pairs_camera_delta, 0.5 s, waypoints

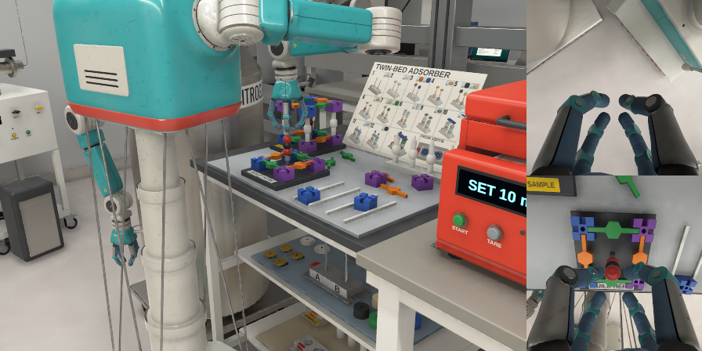R 69 -139 1405, 5 94 34, -13 34 -93, 35, tips 0 -24 123, 24 0 123, 0 24 123, -24 0 123. L -457 287 1706, 4 94 34, 76 19 -62, 20, tips 0 17 123, 17 0 123, 0 -17 123, -17 0 123. Base. Camera 1361, -4 -94 -34

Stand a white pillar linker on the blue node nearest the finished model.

R: position x=+144 y=-14 z=+7 rotation rx=-1.4 ry=-29.4 rz=-10.2 grip=+1 thumb thumb_x=+0 thumb_y=+0 thumb_z=+0 index index_x=+0 index_y=+0 index_z=+0 middle middle_x=+0 middle_y=+0 middle_z=+0 ring ring_x=+0 ring_y=+0 ring_z=-1 | L: position x=+0 y=+0 z=+0 grip=-1 thumb thumb_x=+0 thumb_y=+0 thumb_z=+0 index index_x=+0 index_y=+0 index_z=+0 middle middle_x=+0 middle_y=+0 middle_z=+0 ring ring_x=+0 ring_y=+0 ring_z=+0 | base forward=+0 left=+0 turn_left=+0.0
